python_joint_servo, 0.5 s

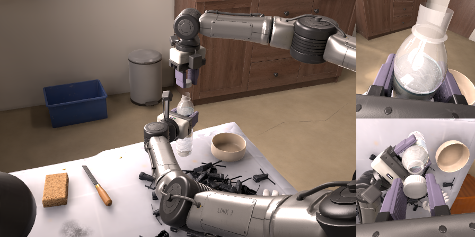R joints 94 7 -94 44 95 -90 -137, 694 -76 271, 1 0 -100, -10 -99 0, 31. L joints 53 0 -45 42 124 -43 -93, 699 -85 145, 32 -95 -6, -95 -32 0, 52. Torso joints 137. Base. Camera -15 574 722, 64 -56 -52, -65 -76 2
right.servo_j([1.642, 0.114, -1.646, 0.763, 1.662, -1.574, -2.394])
right.gripper.move(0.031)
left.servo_j([0.919, 0.007, -0.786, 0.735, 2.168, -0.755, -1.621])
left.gripper.move(0.052)
torso.move(0.137)
base.move(0.000, 0.000, 0.000)

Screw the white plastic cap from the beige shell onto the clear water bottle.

right.servo_j([1.631, 0.115, -1.675, 0.766, 1.676, -1.545, -2.393])
right.gripper.move(0.021)
left.servo_j([0.918, 0.004, -0.783, 0.728, 2.170, -0.758, -1.629])
left.gripper.move(0.047)
